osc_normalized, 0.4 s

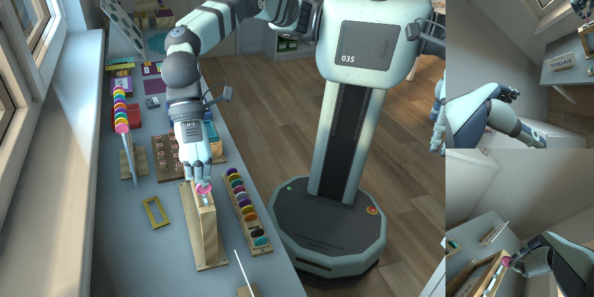R 693 -221 967, 3 2 -100, 83 56 3, 0, tips 13 32 104, 14 45 106, 5 38 54, -9 36 48. L 545 137 1072, 0 0 -100, -100 0 0, 81, tips 13 10 103, 18 -89 104, 3 -89 105, -11 -90 102. Base. Camera 1090 1 1395, -72 -33 -62, -39 92 -3

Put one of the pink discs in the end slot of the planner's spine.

[-0.004, 0.008, -0.080, -0.034, 0.053, -0.049, 1.00, 0.000, 0.013, 0.000, 0.001, -0.013, 0.000, 0.000, 0.000, 0.000, 0.000, 0.009, -0.008, 0.000, 0.003, 0.000, 0.000, 0.000, 0.000, -1.00, 0.000, 0.000, 0.000, 0.000, 0.000, 0.000, 0.000, 0.000, 0.000, 0.000, 0.000, 0.000, 0.000, 0.000, 0.000]
